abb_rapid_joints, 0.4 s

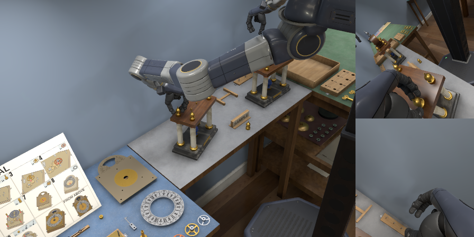R joints 75 85 -106 120 41 -62 70, 444 -281 1133, 0 -1 -100, 98 -18 0, 28, tips 15 25 125, 24 68 125, 6 68 125, -10 40 66, -21 39 59. L joints 45 73 -100 52 117 -87 -115, 484 266 1036, 0 1 -100, 49 87 1, 19, tips 14 -30 124, 23 -64 125, 6 -64 126, -10 -42 58, -22 -41 53. Torso joints 796. Base. Camera -210 1108 1889, 49 -60 -63, -80 -59 -7
T_ROB_R: MoveAbsJ [75.0,84.8,-106.1,120.2,41.5,-62.0,70.0], vmax, fine, tool0;
T_ROB_R: g_MoveTo 27.6;
T_ROB_R: Set_thumb [14.7,25.4,124.7];
T_ROB_R: Set_index [23.7,67.9,125.4];
T_ROB_R: Set_middle [6.2,68.1,125.2];
T_ROB_R: Set_ring [-9.8,40.2,65.8];
T_ROB_R: Set_little [-21.3,39.2,59.2];
T_ROB_L: MoveAbsJ [44.6,73.5,-99.9,52.4,116.7,-86.7,-115.1], vmax, fine, tool0;
T_ROB_L: g_MoveTo 19.4;
T_ROB_L: Set_thumb [14.4,-30.0,124.2];
T_ROB_L: Set_index [23.3,-64.3,125.1];
T_ROB_L: Set_middle [5.9,-64.4,125.6];
T_ROB_L: Set_ring [-9.9,-41.7,58.3];
T_ROB_L: Set_little [-21.9,-40.7,52.5];
Set_torso [795.6];
Set_base [0.0,0.0,0.0];

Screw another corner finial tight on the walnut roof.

T_ROB_R: MoveAbsJ [74.9,85.0,-105.8,120.1,41.9,-62.1,69.9], vmax, fine, tool0;
T_ROB_R: g_MoveTo 27.7;
T_ROB_R: Set_thumb [14.6,25.5,124.7];
T_ROB_R: Set_index [23.7,68.0,125.4];
T_ROB_R: Set_middle [5.7,68.4,125.1];
T_ROB_R: Set_ring [-9.8,40.2,66.1];
T_ROB_R: Set_little [-21.0,39.1,59.2];
T_ROB_L: MoveAbsJ [64.4,72.7,-104.5,76.5,112.3,-54.7,-71.3], vmax, fine, tool0;
T_ROB_L: g_MoveTo 21.7;
T_ROB_L: Set_thumb [15.4,-29.1,124.2];
T_ROB_L: Set_index [23.3,-65.3,125.1];
T_ROB_L: Set_middle [5.9,-65.4,125.6];
T_ROB_L: Set_ring [-9.8,-41.0,62.5];
T_ROB_L: Set_little [-21.4,-39.7,57.0];
Set_torso [794.0];
Set_base [0.0,0.1,0.0];
